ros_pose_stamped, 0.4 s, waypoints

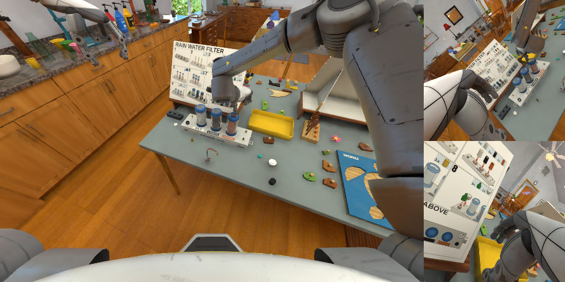R 715 -144 163, 22 -22 -95, 67 -68 31, 59, tips 13 15 134, 26 90 135, 7 91 136, -11 43 71. L 587 300 431, 0 0 -100, -71 70 0, 62, tips 12 -12 134, 26 -90 135, 6 -90 135, -11 -43 71. Base. Head 0 50. Camera 135 2 593, 64 0 -77, 0 -100 0
right_pose: {position: {x: 0.7146, y: -0.1443, z: 0.1629}, orientation: {x: 0.914, y: 0.373, z: 0.058, w: 0.147}}
right_gripper: {position: 0.0588}
right_thumb: {thumb_x: 0.0128, thumb_y: 0.0155, thumb_z: 0.1340}
right_index: {index_x: 0.0260, index_y: 0.0902, index_z: 0.1354}
right_middle: {middle_x: 0.0070, middle_y: 0.0908, middle_z: 0.1356}
right_ring: {ring_x: -0.0109, ring_y: 0.0432, ring_z: 0.0711}
left_pose: {position: {x: 0.5871, y: 0.3003, z: 0.4307}, orientation: {x: 0.385, y: -0.923, z: -0.001, w: 0.000}}
left_gripper: {position: 0.0616}
left_thumb: {thumb_x: 0.0122, thumb_y: -0.0120, thumb_z: 0.1341}
left_index: {index_x: 0.0255, index_y: -0.0898, index_z: 0.1355}
left_middle: {middle_x: 0.0065, middle_y: -0.0898, middle_z: 0.1350}
left_ring: {ring_x: -0.0106, ring_y: -0.0432, ring_z: 0.0710}
base: {forward: 0.0000, left: 0.0000, turn_left: 0.000}
head: {pan: -0.001, tilt: 0.874}

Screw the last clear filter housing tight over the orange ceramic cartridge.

right_pose: {position: {x: 0.6458, y: -0.1378, z: 0.1627}, orientation: {x: 0.914, y: 0.373, z: 0.059, w: 0.148}}
right_gripper: {position: 0.0631}
right_thumb: {thumb_x: 0.0121, thumb_y: 0.0119, thumb_z: 0.1339}
right_index: {index_x: 0.0260, index_y: 0.0903, index_z: 0.1354}
right_middle: {middle_x: 0.0070, middle_y: 0.0912, middle_z: 0.1353}
right_ring: {ring_x: -0.0110, ring_y: 0.0432, ring_z: 0.0707}
left_pose: {position: {x: 0.5847, y: 0.3010, z: 0.4318}, orientation: {x: 0.385, y: -0.923, z: -0.001, w: 0.000}}
left_gripper: {position: 0.0619}
left_thumb: {thumb_x: 0.0120, thumb_y: -0.0115, thumb_z: 0.1337}
left_index: {index_x: 0.0255, index_y: -0.0899, index_z: 0.1355}
left_middle: {middle_x: 0.0060, middle_y: -0.0895, middle_z: 0.1349}
left_ring: {ring_x: -0.0106, ring_y: -0.0432, ring_z: 0.0711}
base: {forward: -0.0002, left: 0.0000, turn_left: 0.000}
